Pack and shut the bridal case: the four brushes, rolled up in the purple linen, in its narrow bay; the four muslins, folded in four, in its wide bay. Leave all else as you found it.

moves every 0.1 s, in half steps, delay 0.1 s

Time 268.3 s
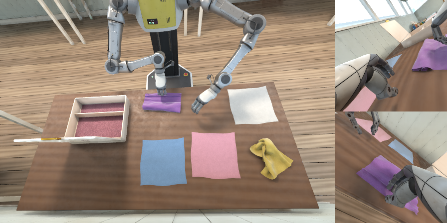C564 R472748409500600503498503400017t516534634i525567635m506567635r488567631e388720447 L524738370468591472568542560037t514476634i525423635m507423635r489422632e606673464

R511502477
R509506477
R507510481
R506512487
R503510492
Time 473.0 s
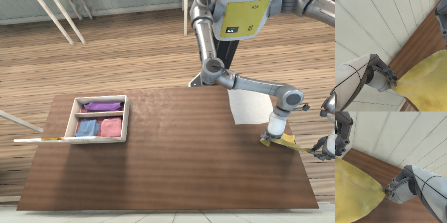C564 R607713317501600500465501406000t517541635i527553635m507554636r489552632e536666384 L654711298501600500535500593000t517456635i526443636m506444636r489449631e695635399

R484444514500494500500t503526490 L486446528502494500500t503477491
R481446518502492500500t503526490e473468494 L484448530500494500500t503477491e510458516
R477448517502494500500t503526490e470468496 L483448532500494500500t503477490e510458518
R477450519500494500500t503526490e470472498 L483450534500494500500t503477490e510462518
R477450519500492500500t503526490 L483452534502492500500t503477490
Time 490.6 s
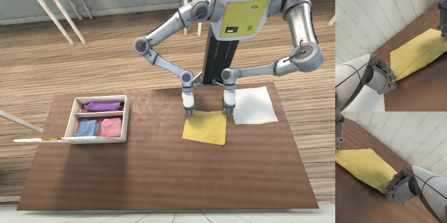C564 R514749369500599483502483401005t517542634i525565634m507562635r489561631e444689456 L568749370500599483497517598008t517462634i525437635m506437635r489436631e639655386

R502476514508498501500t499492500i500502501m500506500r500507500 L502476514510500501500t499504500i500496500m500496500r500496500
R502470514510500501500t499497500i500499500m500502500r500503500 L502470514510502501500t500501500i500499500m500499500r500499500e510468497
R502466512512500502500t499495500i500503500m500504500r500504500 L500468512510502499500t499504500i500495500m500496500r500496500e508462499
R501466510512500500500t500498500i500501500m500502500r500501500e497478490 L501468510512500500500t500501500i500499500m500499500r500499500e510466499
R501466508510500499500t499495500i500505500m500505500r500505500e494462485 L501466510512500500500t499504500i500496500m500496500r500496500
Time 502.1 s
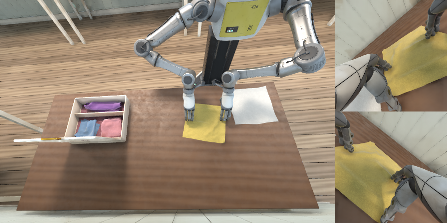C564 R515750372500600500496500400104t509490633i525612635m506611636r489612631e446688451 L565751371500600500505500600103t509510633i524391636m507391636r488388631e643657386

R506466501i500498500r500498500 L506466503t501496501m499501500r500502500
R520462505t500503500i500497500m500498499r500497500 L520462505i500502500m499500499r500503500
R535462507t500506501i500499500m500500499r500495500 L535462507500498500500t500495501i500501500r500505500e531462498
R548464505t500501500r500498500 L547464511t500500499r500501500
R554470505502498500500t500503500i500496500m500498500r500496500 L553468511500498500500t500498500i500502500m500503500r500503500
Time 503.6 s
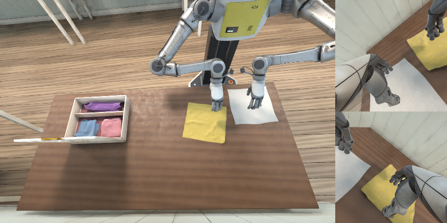C564 R557734377500600501501501400074t511506634i524595636m506595635r489595631e472701421 L607734379500600501498499600073t511493634i525403636m506405635r488405631e683641393

R569504512t501504500i500496500m500497500 L569502516t501496500i500504500m500503500e565494529
R569504512500498500500t501504500i500496500m500496500r500496500 L567504515500498500500t501496500i500504500m500504500r500504500e562498533
R567504513500496500500t501504500i500496500r500497500 L567506513500496500500t501496500i500504500r500503500e560498535
R567508513t500502500i500499500m500499500r500496500 L567508513t500496500i500501500m500501500r500504500e559500539
R565514511t500508500i500496500m500497500r500497500 L565514513t501489500i499505500m500503500r500503500e557504540
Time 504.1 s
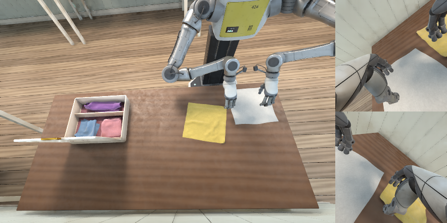C564 R576735380499600501504501400063t512511634i524590636m506590635r489590631e490707412 L625735383499600502495498600062t512487634i525409636m506410635r489410631e701640402

R561520509500498500500t500502500i500498500 L561520513500498498500t500498500i500502500e555510538
R550522507t500500499i501500500m501500500r500498500 L549522509i500500499m500501500r500502500e542510530
R537522507t500505500i500496500m500498500r500498500 L537524507t500496500i500503500m500502500r500502500e531510523
R525518506500500498500t500501500i500499500m500499500r500499500 L526518504t500501500i500501500m500501500r500501500e520510517
R514512502t500503500i500498500r500499500 L516512504t500499500r500501500e513504510
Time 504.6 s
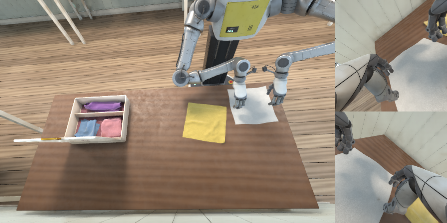C564 R589740381499600501505501400054t513517634i525586636m506587635r489587631e502712409 L638741385500600502495498600052t513481634i525413635m506413635r489413631e712643410

R506506503t500499500m500498500 L508506503t500503500i500501500m500501500
R502502502
Rm500499500
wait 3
R498502502 L496500501
R496502501
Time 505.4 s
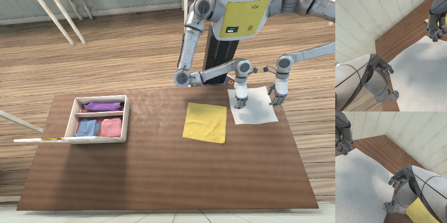C564 R590741381500600501505501400054t513516634i525586636m506586635r489586631e503712409 L639741385500600502495498600054t513484634i525414635m506414635r489414631e712643410

hold
L498502500
hold
hold
R500504502 L500504502
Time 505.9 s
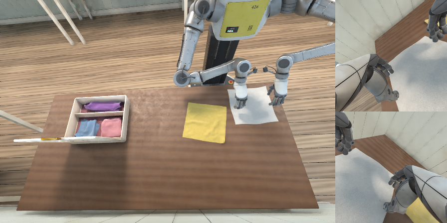C564 R589741381500600501505501400054t513516634i525586636m506586635r489586631e502712410 L638741384500600502495498600054t513484634i525414635m506414635r489414631e712643410

R500510502 L499508504
R498516502 L500516502
R497520504 L500520502
R499524504 L500522502
R499524504 L498522502
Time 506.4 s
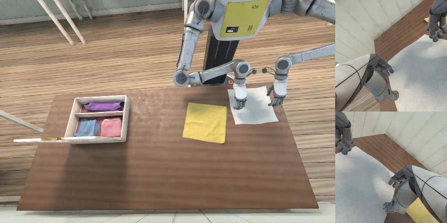C564 R589745382500600501505501400054t513516634i525586636m506586635r489586631e502714411 L638745385500600502495498600054t513484634i525414635m506414635r489414631e711647410

R498522502498498500500 L498522502498500502500
R498522502 L500522502
R499518504e495500503 L500518502e495510495
R499512504 L500512502
hold
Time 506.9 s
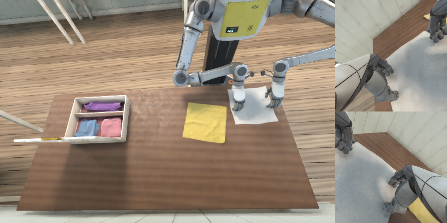C564 R589750382500600501506501400054t513516634i525586636m506586635r489586631e500715413 L638750385500600501495499600054t513484634i525414635m506414635r489414631e711651409

hold
hold
R500502502 L500502502
R500504502
R500504502 L498504502
R500504502 L498504502
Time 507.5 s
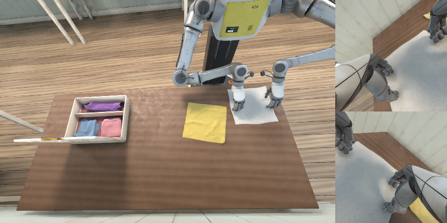C564 R589751382500600501506501400054t513516634i525586636m506586635r489586631e500715413 L638750385500600501494499600054t513484634i525414635m506414635r489414631e711651409

L500504500
R500504502 L500504500
L500504502
hold
hold
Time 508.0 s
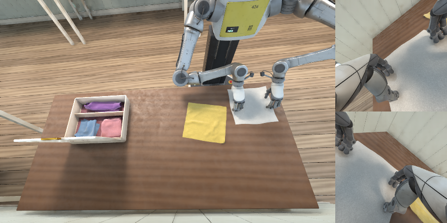C564 R589751382500600501506501400054t513516634i525586636m506586635r489586631e500715413 L638751385500600501495499600054t513484634i525414635m506414635r489414631e711652409

Rt501503500i500496500m500497500r500496500 Lt500497500i500504500m500503500r500504500
Rt501505500i500495500m500495500r500495500 Lt501495500i500505500m500505500r500505500
Ri500495500r500495500 Li500505500r500505500
Rt501504500i500494500m500495500r500495500 Lt501496500i500505500m500505500r500505500
Rt501504500i500494500m500495500r500495500 Lt501497500i500505500m500505500r500505500
Ri500494500m500495500r500495500 Lt500497500i500505500r500505500
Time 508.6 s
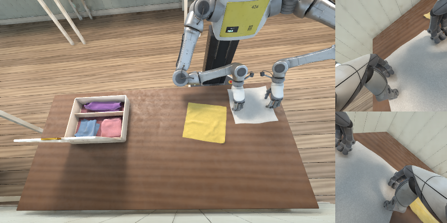C564 R589751382500600500506500400044t514521634i525581636m506581635r489581631e500715413 L638751384499600500495500600044t514479634i525419636m506419635r489419631e711652409

Rt501503500i500494500m500495500r500495500 Lt500497500i500505500m500505500r500505500
Rt501503500i500494500m500495500r500495500 Lt500497500i500505500m500504500r500505500
Rt501503500i500494499m500495500r500495500 Lt501497500i500505500m500505500r500505500
Rt501503500i500494499m500495500r500495500 Lt501496500i500505500m500505500r500505500
Rt501504500i500494500m500495500r500495500 Li500505500m500505500r500505500
